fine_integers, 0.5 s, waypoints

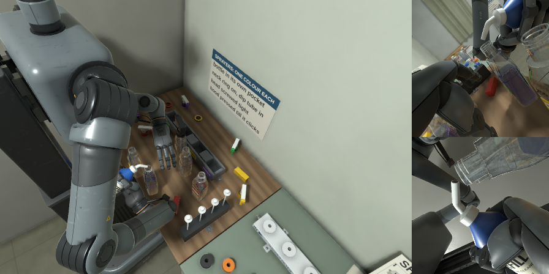R 45 -123 205, -31 45 84, 21 89 -40, 14, tips 17 28 121, 25 65 122, 6 53 122, -14 58 118. L 233 -120 110, -12 -32 -94, 34 88 -34, 96, tips 17 13 122, 29 -106 123, 6 -107 125, -18 -107 121. Base. Camera -44 -591 907, 48 43 -77, 74 -66 9
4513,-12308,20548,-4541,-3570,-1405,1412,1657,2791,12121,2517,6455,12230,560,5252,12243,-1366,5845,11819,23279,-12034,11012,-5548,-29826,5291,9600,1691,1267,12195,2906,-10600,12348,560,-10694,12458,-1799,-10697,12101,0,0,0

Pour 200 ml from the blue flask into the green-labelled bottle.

4242,-12224,19765,-4493,-4667,-1663,0,1719,4686,11626,2617,5860,12152,560,4758,12016,-1468,5685,11762,23276,-12045,11032,-5548,-29824,5295,9600,1683,1260,12197,2905,-10594,12350,560,-10686,12460,-1800,-10704,12098,-12,0,-2
